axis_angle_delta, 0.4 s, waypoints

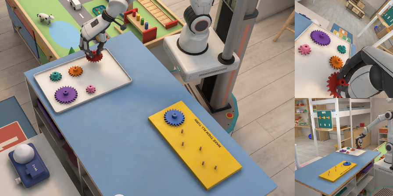R 593 -28 81, 0 0 -100, 100 -3 0, 13, tips 21 49 177, 34 83 178, 9 84 178, -14 59 81, -31 59 73. Camera 949 1374 1455, -28 -58 -77, -93 37 5

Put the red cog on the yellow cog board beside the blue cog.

position: -0.2 0.4 0.2; rotation: -0.08 0.88 0.46 0.1; gripper: 0.0; thumb: 0.1 0.9 -0.3; index: -0.1 -0.6 -0.2; middle: 0.0 -0.3 -0.1; ring: 0.0 0.2 -0.1; little: 0.0 0.1 -0.1
